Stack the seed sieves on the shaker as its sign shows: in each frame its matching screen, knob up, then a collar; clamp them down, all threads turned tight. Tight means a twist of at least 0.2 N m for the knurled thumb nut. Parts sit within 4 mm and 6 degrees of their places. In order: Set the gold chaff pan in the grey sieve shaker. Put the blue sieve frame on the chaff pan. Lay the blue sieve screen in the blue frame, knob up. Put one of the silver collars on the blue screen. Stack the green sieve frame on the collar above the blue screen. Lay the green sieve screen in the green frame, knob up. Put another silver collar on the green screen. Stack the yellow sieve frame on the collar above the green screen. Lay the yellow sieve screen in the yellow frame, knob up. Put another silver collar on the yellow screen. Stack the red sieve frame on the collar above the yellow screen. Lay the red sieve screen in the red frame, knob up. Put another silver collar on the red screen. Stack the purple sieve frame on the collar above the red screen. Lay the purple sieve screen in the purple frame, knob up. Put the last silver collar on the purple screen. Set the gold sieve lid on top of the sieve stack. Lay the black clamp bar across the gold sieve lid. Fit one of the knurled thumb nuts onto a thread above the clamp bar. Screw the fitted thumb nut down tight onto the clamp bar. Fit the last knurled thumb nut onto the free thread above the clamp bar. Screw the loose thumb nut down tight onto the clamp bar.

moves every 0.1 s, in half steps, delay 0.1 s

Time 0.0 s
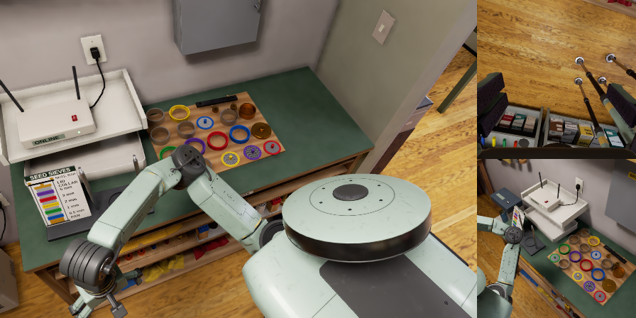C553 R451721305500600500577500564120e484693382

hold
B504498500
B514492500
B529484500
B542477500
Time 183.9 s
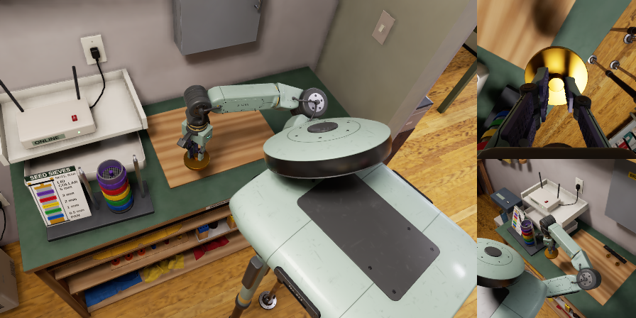C553 R489740427500600500583500444020e575695452

R422464421e375486516
R422464423e376488506
R418466423e365498502
R414466426e372486484
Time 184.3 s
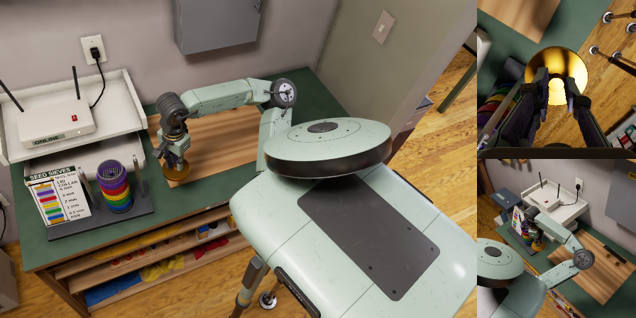C553 R473733411500600500583500444020e549692456

R413466434e379488475
R410466438e382492467
R403470456e393492461
R398476477e411488457
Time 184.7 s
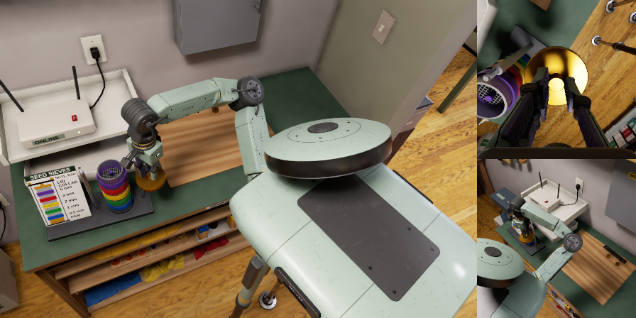C553 R453725396501600500583499444020e517690449

R400482507
R408490532
R422500550500502502500
R439506553
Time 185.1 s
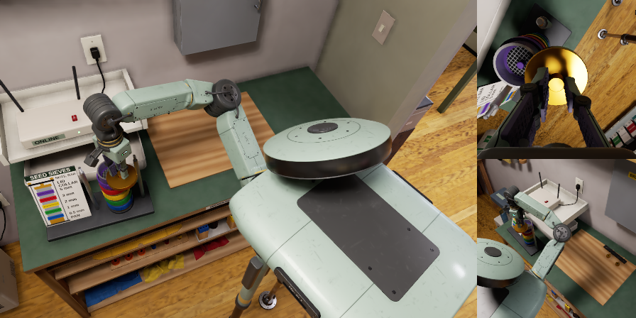C553 R433722397501600500583499444020e505690443

R458510545
R476512530
R490508516
hold
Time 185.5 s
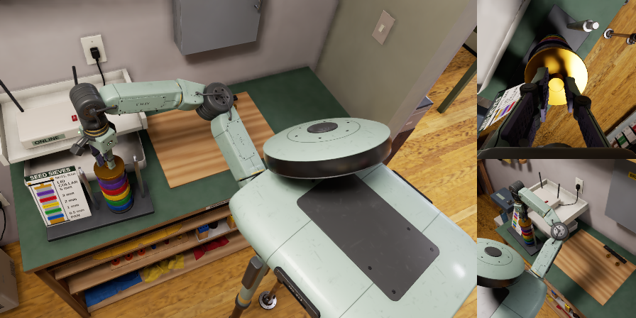C553 R426724404500600500583499444020e502692442

hold
hold
R500508500
R500516500
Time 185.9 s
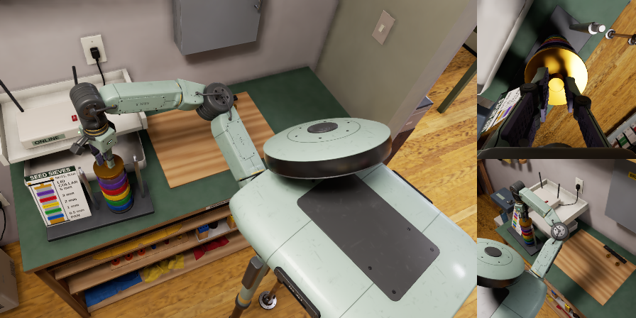C553 R425724405500600500583500444020e502692443

R500522502
R502520502
R502516500
R500512500
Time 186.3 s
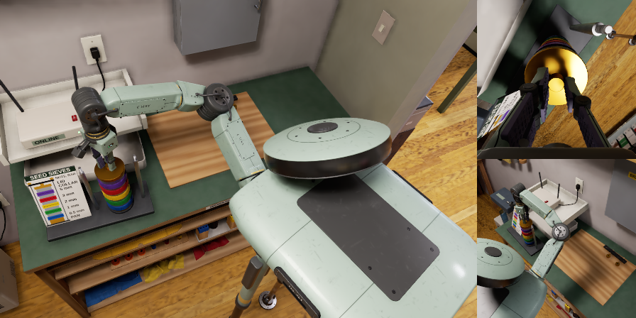C553 R426729405500600500583500444020e503694444

hold
hold
R500502500500500500521
hold
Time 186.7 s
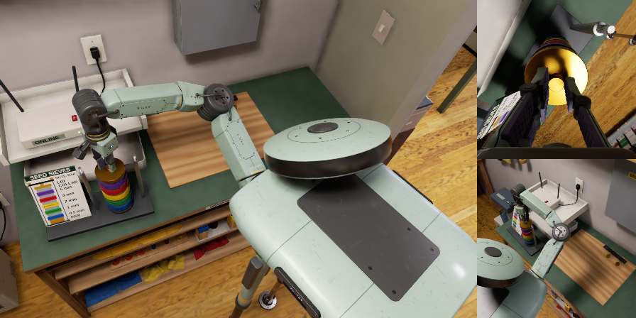C553 R426729405500600500583500444021e503694444

hold
hold
hold
hold
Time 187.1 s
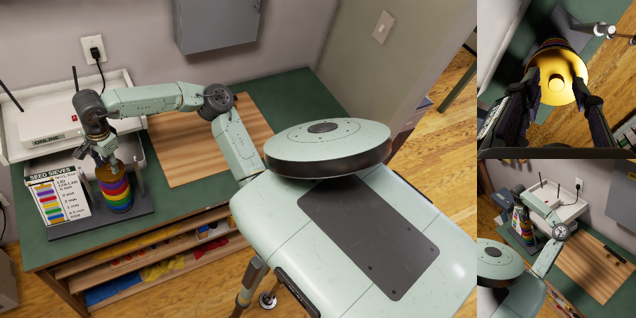C553 R426729405500600500583500444041e503694444

R500498500
R500484500
R500470502
R501462508
R505466519500502500493
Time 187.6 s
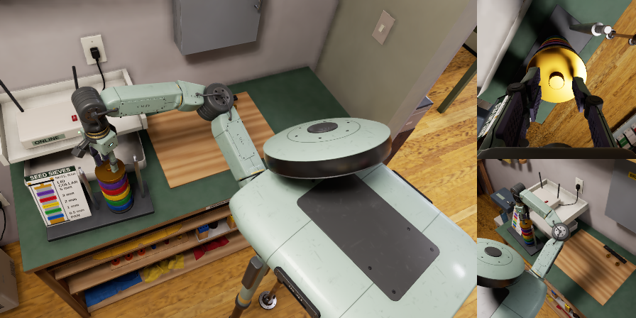C553 R426725406500600500583500444041e503692443

R513478545500506500500
R520492570500508500500
R533504588500510500500
R545512597500512500500
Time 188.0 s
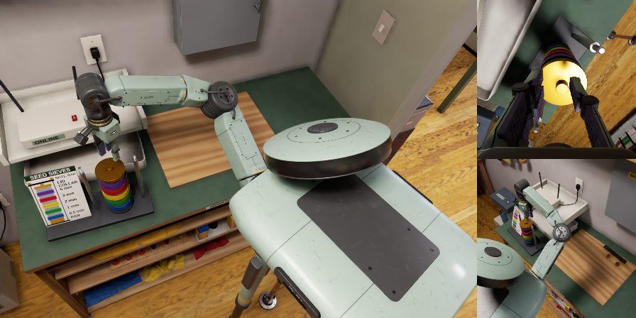C553 R429722416500600500580500440034e510692447

R558518595502514502500
R566520591505514503500
R573522586505512503500
R575522584505512503500
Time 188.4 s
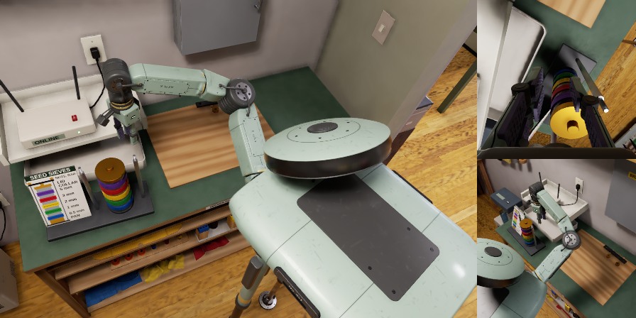C553 R441725435498600502574503433034e527696455

R575524582505512503500
R572526580505512505500
R570530581507512505500
R569532583507512503500
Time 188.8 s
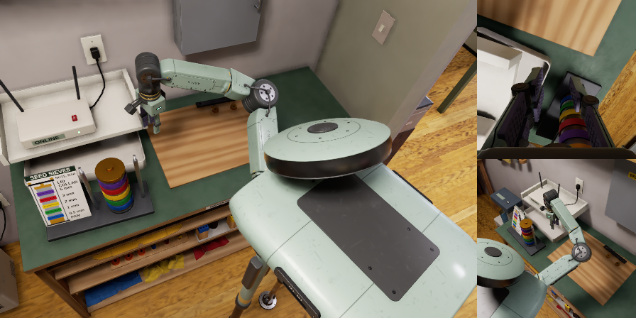C553 R454730450495600504569507428034e542699459

R565534585507512503500
R561538588505514503500
R557540589507512505500
R556542591507512505500
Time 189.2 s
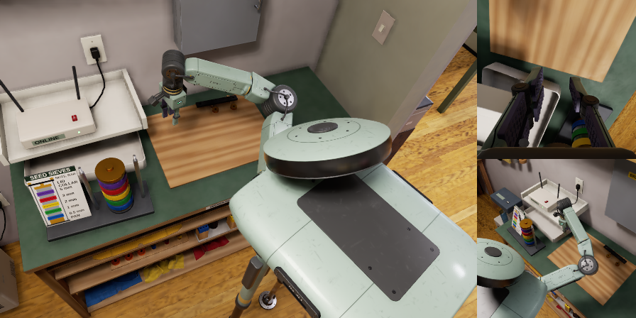C553 R468737467492599509562512422034e558705460

R556542591507512503500
R554542591507514503500
R552544591508514503500
R550544590509512505500
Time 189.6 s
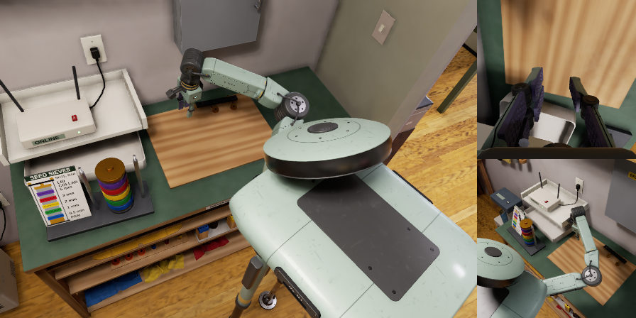C553 R481747488490598515553518417034e572713460

R550544590509512505500
R550544590507512503500
R548546592506512501500
R548546592504512501500
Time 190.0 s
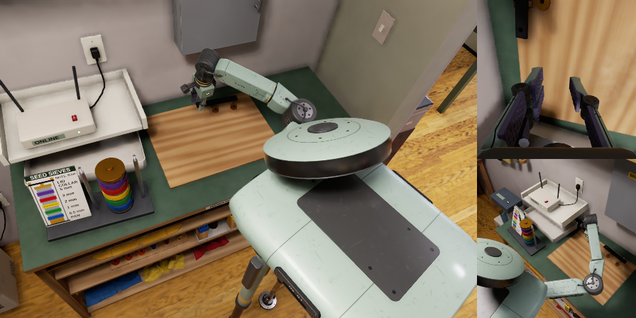C553 R490755504489597520546522414034e577718459

R548546590502512502500
R548546592502514500500
R546548590502512500500
R543548587502512500500
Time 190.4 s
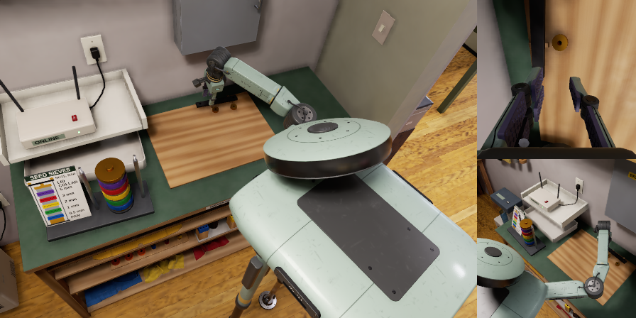C553 R500764523490597522539524411034e578723459

R537544573502510500500
R527538559502508500500
R516532538
R509526521500504500500
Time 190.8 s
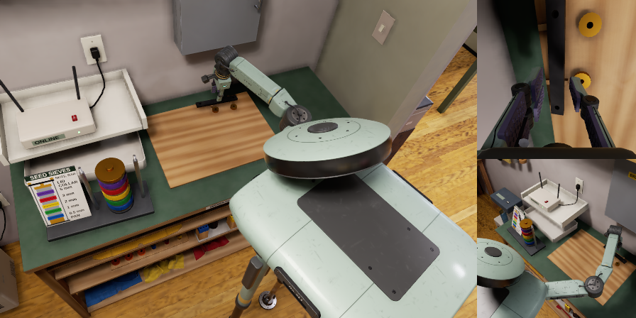C553 R507773539492597523532524408034e575728461

R503516506500502500500
hold
hold
R500498500
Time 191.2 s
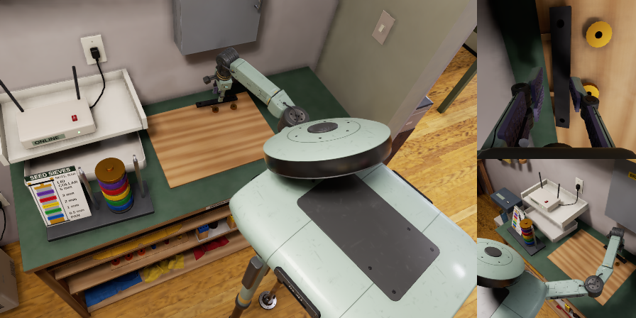C553 R509777541492597523531524408034e574729462

hold
hold
R493504495500496500500
R487512492500492500500
R487524494e500520500
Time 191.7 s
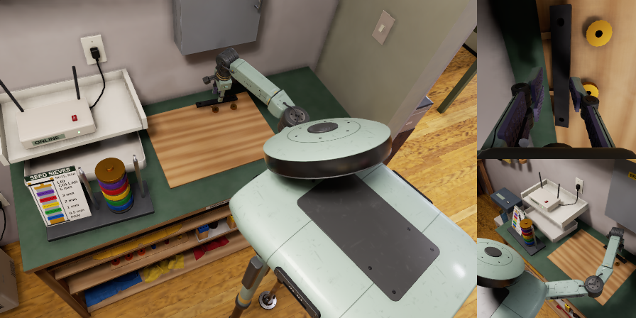C553 R507778540492597523533524409034e574730462

R493532497
R500532500
R500524500
R500512500
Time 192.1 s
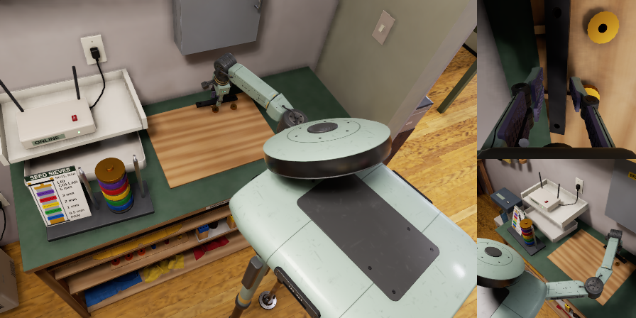C553 R507784540492597522534524409034e574734462

hold
hold
R500500500500498500481
hold
R500500500500500500500
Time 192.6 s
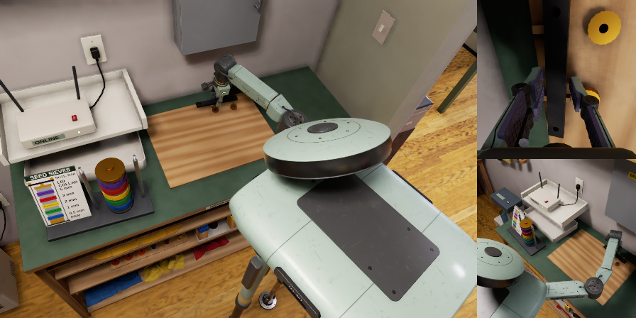C553 R507784540492597522535524409033e574734462

hold
hold
hold
hold
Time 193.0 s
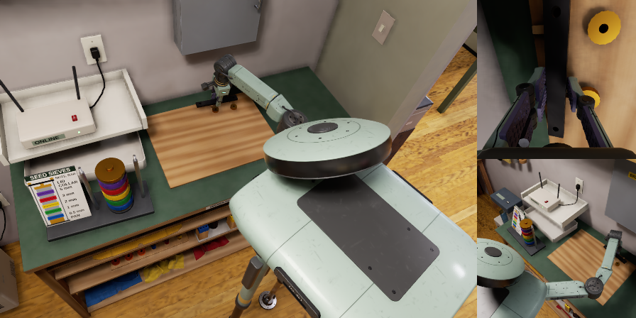C553 R507784540492597522535524409027e574734462

hold
hold
hold
R500484500
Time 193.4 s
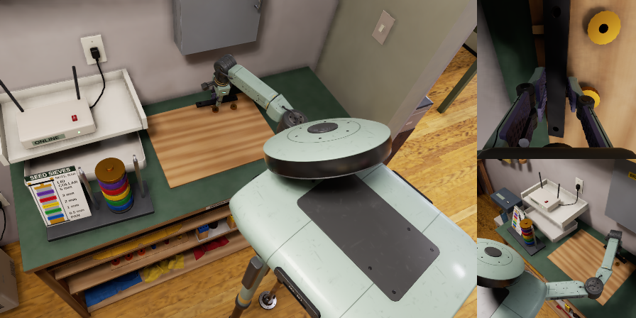C553 R507784540492597522535524409026e574734462

R500468498
R496454488
R492446473
R482444446500498500500
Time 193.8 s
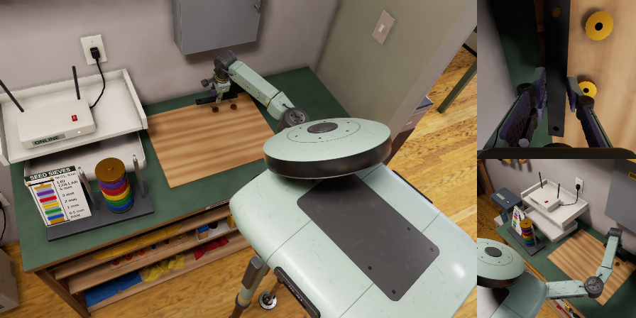C553 R506778539492597523535524409026e574731462

R475442425
R469444412500498500500
R468444406498498500500
R465446402498496500500
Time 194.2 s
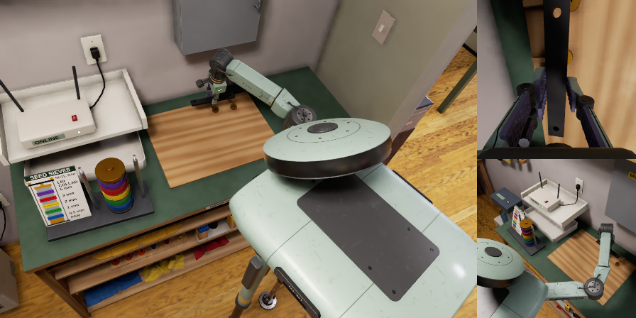C553 R501766523491597523536525410026e579725459

R466450404e509478493
R464450404498498500500
R464450404498498500500
R464450404498498500500
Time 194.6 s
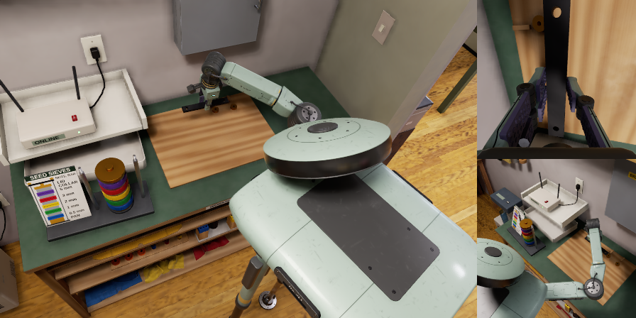C553 R493755501491597523537525411026e581718457

R462450405498496500500
R460450405
R458450405
R455450403
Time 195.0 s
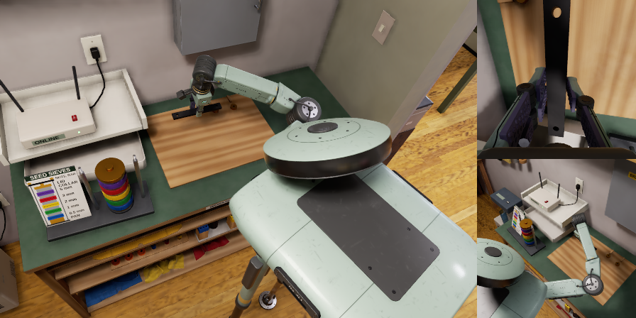C553 R485745482490597523539525411026e577711457

R454450408500498500500
R450450408
R447452413
R443452415498500500500
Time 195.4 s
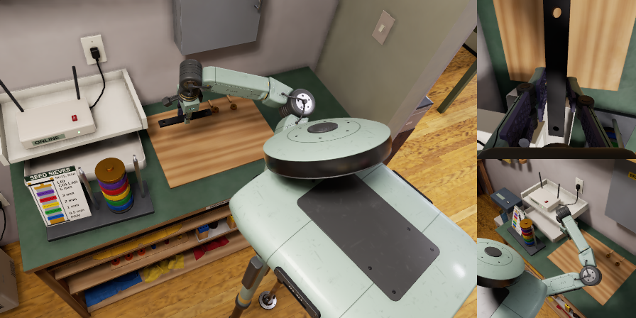C553 R476735463490597523539525412026e568701457

R439452418
R436452420
R432454421e415458488
R428454422500502500500
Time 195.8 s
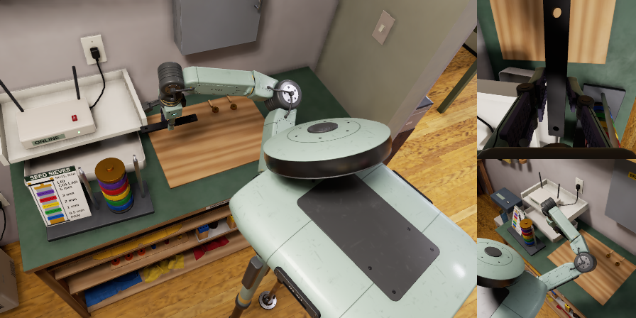C553 R463725447491597522539524411026e552691455

R428458424
R426460422500502502500e399482485
R426464424500502502500e398492483
R426470422498502502500
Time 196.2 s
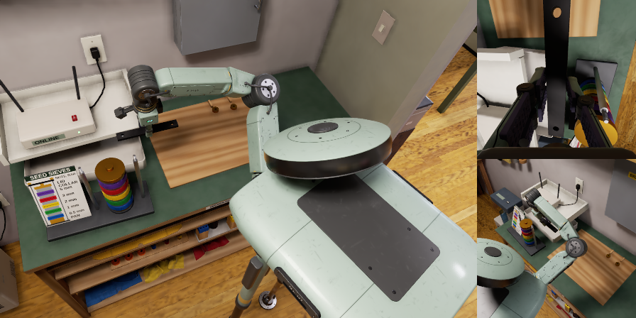C553 R450718433491597523538525411026e537686452

R425474418500504500500e401486462
R429486415e400502466
R433498417500502500500e408502463
R443506426500502502500e428496462
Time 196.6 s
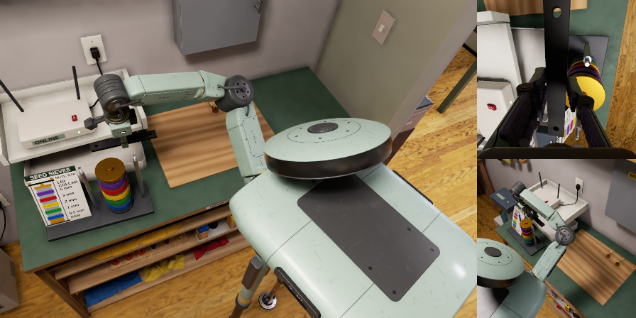C553 R435713416492597523536524410026e516685445

R454510438500502502500e448496465
R472514460
R482516476
R492508489
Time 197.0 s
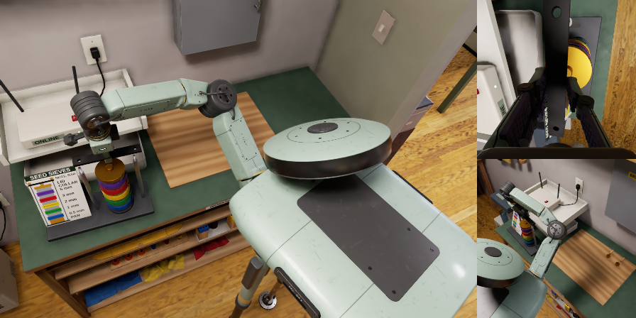C553 R426716405492597523535525410026e504684438

hold
hold
R500500500
R500502500
R500510502
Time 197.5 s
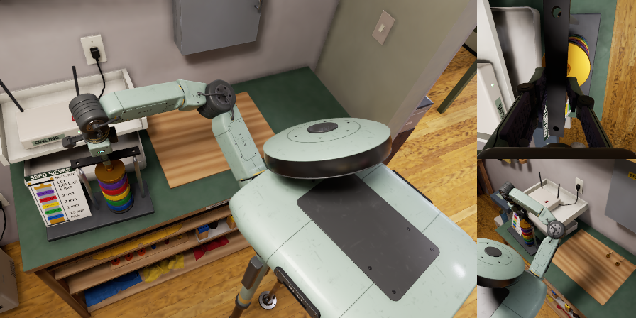C553 R426717404491597523535524410026e503684438

R502520502
R500528502
R500530502500502500500
R500530500
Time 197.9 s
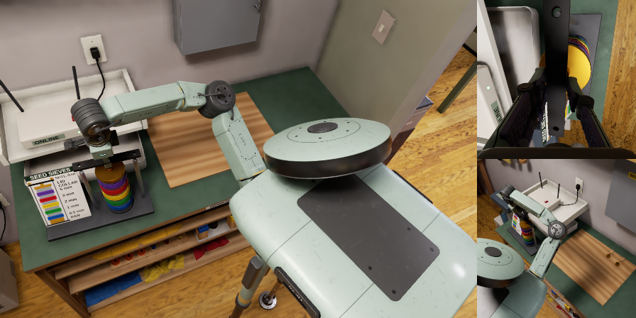C553 R426721405491597523535524410026e503686439

R500528502
R500524502
R500518502
R500510500
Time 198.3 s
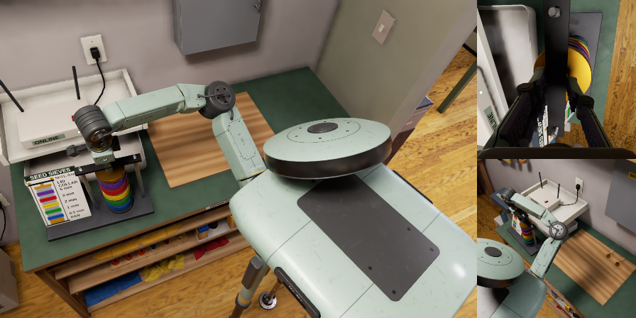C553 R426727405491597523535524409026e503688441

hold
hold
R500506502500500500512
hold
hold
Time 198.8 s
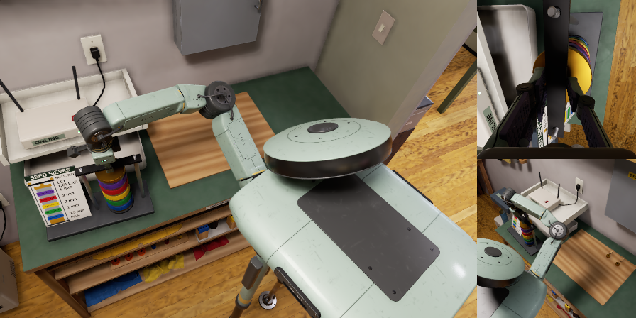C553 R426728405491597523535524410032e503689441

hold
hold
hold
R500490498
R500474498
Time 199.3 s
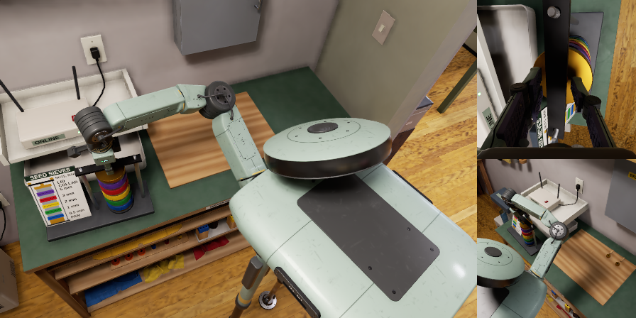C553 R426727405491597523535524409038e503688441

R503462504
R504460512500498500500
R509470531500492500504
R516486556500486500500
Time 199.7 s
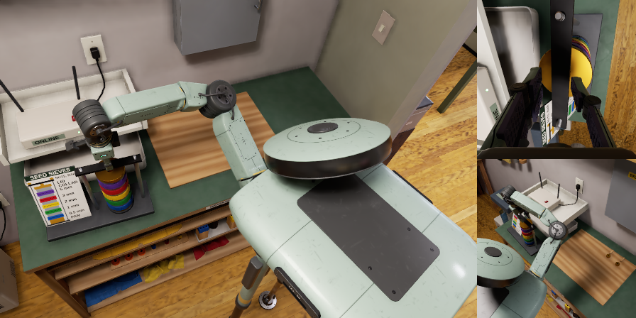C553 R426720406491597523536524410038e505686440

R528504583500480500500
R541514597500474500500
R553522601498470498500
R563526598498470498500
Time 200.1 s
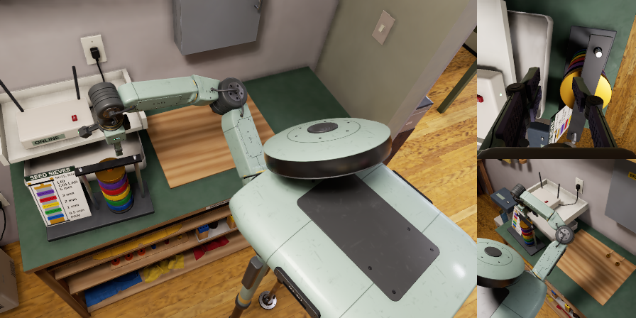C553 R431720420488597521547524415042e514689448

R568528593497470496500
R572530589495470495500e586560546
R575532586495472495500e594544533
R577534586495472495500e598528520
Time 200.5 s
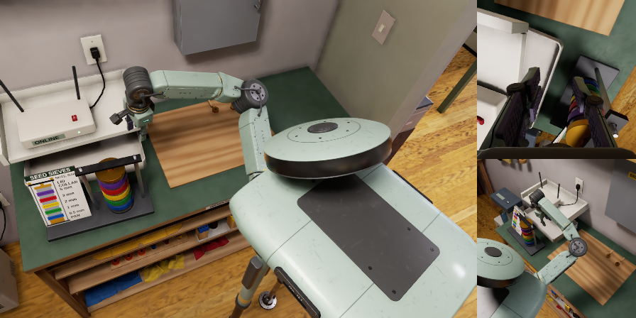C553 R445726439486598516565521427042e532700458

R577534584495472493500e595522510
R575534582495472493500e589516503
R575538584497472492500e583520500
R575536584497472492500e576512495
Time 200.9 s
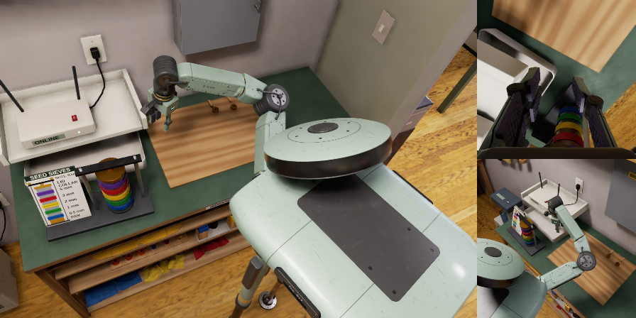C553 R462734459487599509580515442042e556706461

R573540584497472492500e568512492
R571540585497472492500e557512492
R569542583497472492500e551504488
R569542587499472492500e543506490
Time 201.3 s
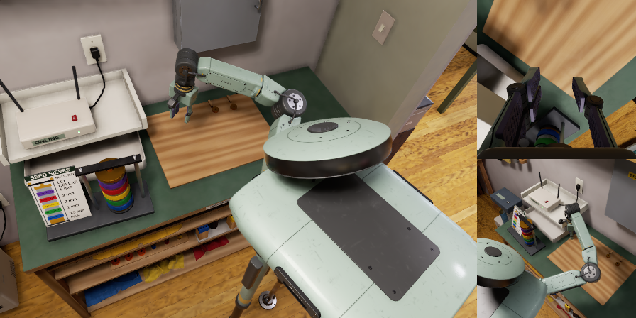C553 R475741473490599504590511457042e566709460

R569540585499472492500
R567542581499472492500
R567544583499472492500e522512497
R569544587501472492500e519498493
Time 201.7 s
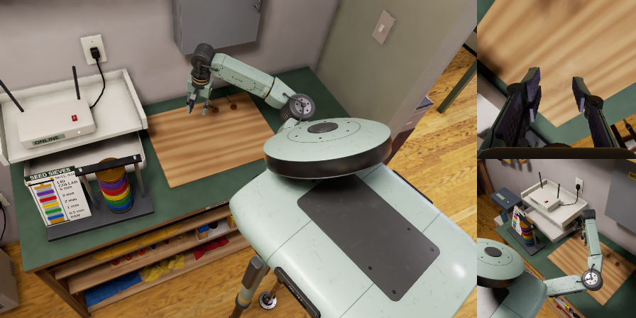C553 R489749491495600501597505475042e574712459

R567540583501472494500e516506496
R567542583501472496500e512520500
R569546585502472498500
R569544583502474498500
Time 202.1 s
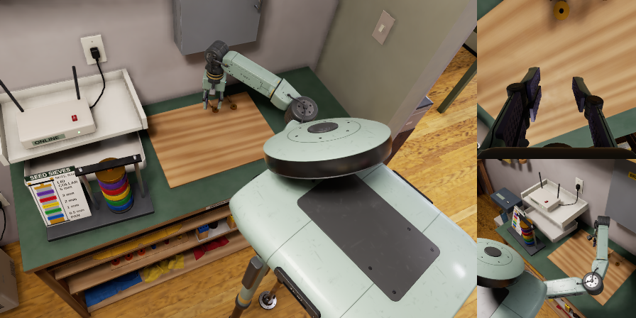C553 R505760510499600499600501497042e578716458

R569546583502474498500
R564546580502474500500
R557546572502476500500
R550542563502478500500
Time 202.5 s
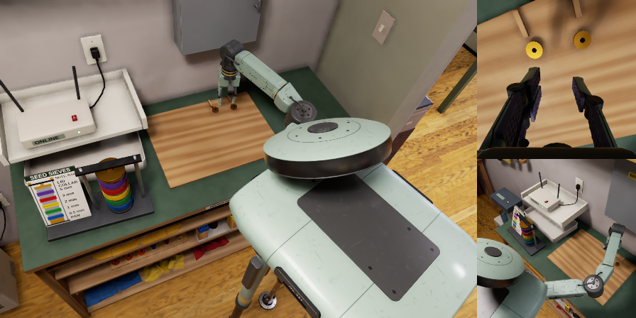C553 R518768525500600499599500513042e578720459

R533536544502484500500
R520530525502490500500
R508520511
R501508506
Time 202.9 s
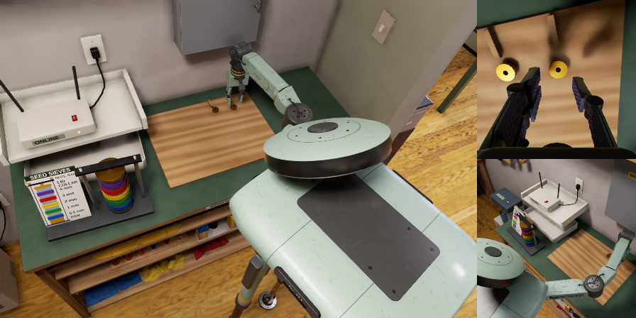C553 R526776535500600499597500525042e576724460

hold
hold
hold
R500512500
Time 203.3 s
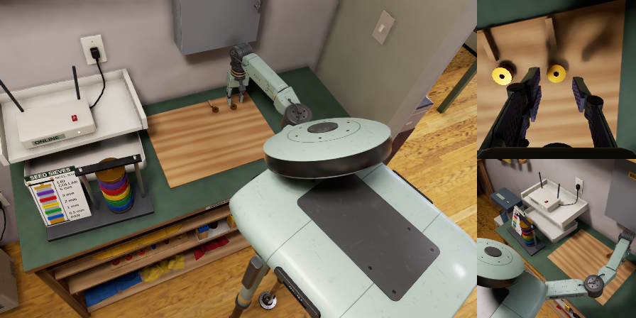C553 R526777536500600500597500525042e576725461

R500524500
R500536500
R498538500
R498534500
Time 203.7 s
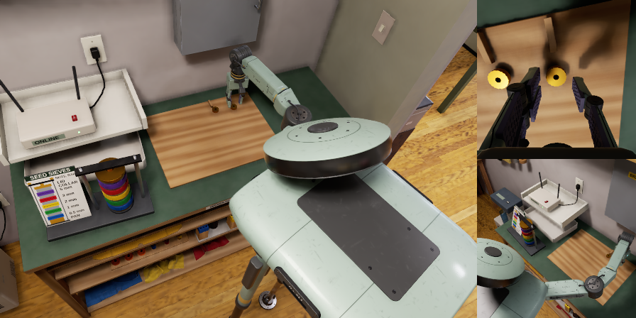C553 R526781536500600500597500525042e576727461

R500524500
hold
hold
R500500500
